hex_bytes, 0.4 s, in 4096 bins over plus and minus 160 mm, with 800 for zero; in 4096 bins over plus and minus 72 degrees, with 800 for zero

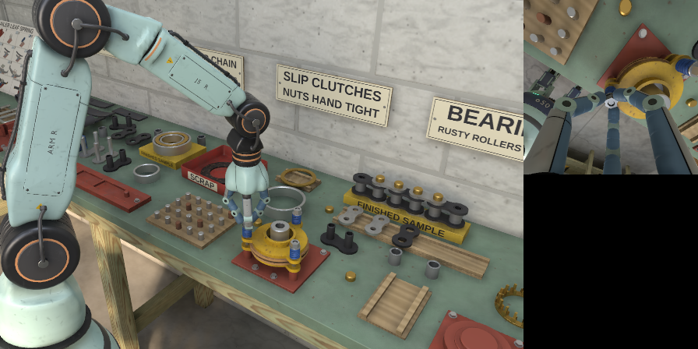R -30 597 851, -1 100 0, 88 1 -48, 17, tips 0 -17 146, 17 3 146, -10 11 146. Base. Camera 707, 0 49 87, 100 0 0

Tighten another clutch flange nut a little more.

7F77F865B7F57F871A9258006E88028BD8B280D6E9868810800800800
